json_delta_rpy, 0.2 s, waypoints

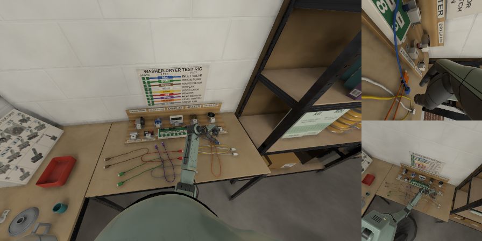R 540 -432 882, -42 -58 -70, 80 -60 1, 14, tips 19 33 149, 20 79 150, 8 53 89, -13 49 80. Base. Head -17 46. Camera 107 -24 1617, 67 -20 -72, -29 -96 0

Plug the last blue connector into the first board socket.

{"arm": {"position": {"x": -0.2, "y": -1.1, "z": -5.2}, "rotation": {"roll": -0.2, "pitch": -0.3, "yaw": 0.0}, "thumb": {"thumb_x": 0.1, "thumb_y": 0.2, "thumb_z": 0.0}, "index": {"index_x": -0.7, "index_y": 0.2, "index_z": 0.0}, "middle": {"middle_x": 0.0, "middle_y": -0.1, "middle_z": 0.0}, "ring": {"ring_x": 0.0, "ring_y": 0.0, "ring_z": 0.1}}}
